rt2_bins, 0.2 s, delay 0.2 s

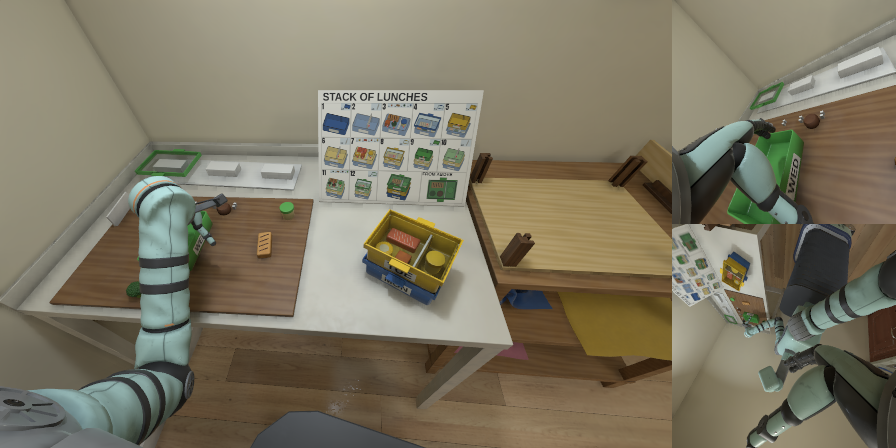R 139 -453 630, 38 83 41, -28 53 -80, 81, tips 13 -10 103, 18 89 104, 3 90 105. L 449 450 102, 13 -4 -99, -58 -81 -4, 81, tips 13 29 92, 18 -107 92, 3 -108 94. Base. Head 16 42. Camera 134 22 571, 63 21 -75, 28 -96 -3

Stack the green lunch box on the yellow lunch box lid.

0 128 128 128 128 128 128 0 128 128 128 128 128 128 128 128 128 126 140 125 126 134 156 0 128 128 128 128 128 128 128 128 128 128 128 128 128 128
